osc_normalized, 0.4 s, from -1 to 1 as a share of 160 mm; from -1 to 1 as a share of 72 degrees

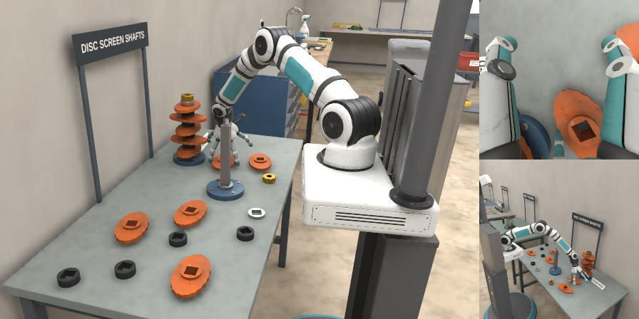R 463 -596 49, -3 -46 -89, 6 89 -46, 158, tips 0 -99 141, 94 -30 141, 58 80 141, -58 80 142, -94 -30 141. Base. Camera 215 965 703, 11 -91 -41, -99 -14 2

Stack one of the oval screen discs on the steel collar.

[0.003, 0.056, 0.007, -0.007, 0.000, 0.000, -0.99, 0.000, 0.060, 0.014, -0.048, 0.014, 0.011, 0.010, 0.008, -0.013, -0.016, 0.024, -0.014, 0.058, 0.015, 0.012, 0.000, 0.000, 0.000]
